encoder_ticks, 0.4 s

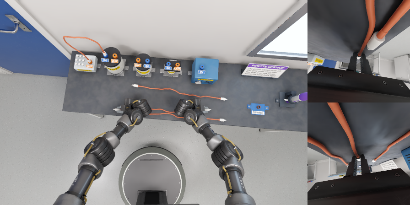R joints 31 15 -58 57 -8 -97 -43, 513 -325 17, 3 -73 -69, 100 4 0, 12. L joints 36 -4 -64 39 -2 -95 -44, 524 177 16, 7 70 -71, -100 10 0, 12. Torso joints 888. Base. Camera 364 -23 1186, 17 0 -99, -2 -100 0
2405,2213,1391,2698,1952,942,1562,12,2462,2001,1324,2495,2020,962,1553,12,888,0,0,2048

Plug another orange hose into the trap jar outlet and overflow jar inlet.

2392,2277,1363,2864,1955,901,1596,0,2461,2052,1298,2648,2032,892,1588,0,888,0,0,2048
